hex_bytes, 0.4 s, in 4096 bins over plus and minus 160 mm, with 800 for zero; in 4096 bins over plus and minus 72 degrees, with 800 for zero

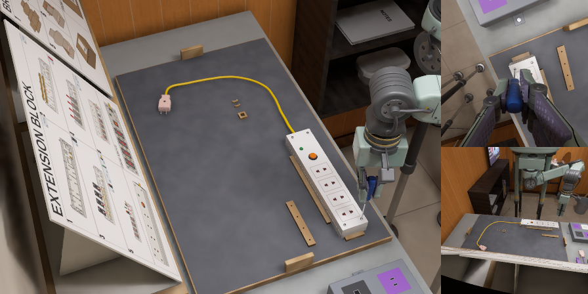R 263 971 714, 1 100 -4, -100 1 2, 14. Base. Camera 1124, -2 76 65, 100 2 0

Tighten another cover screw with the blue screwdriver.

7FA82780F7D580AD95F4D800800800
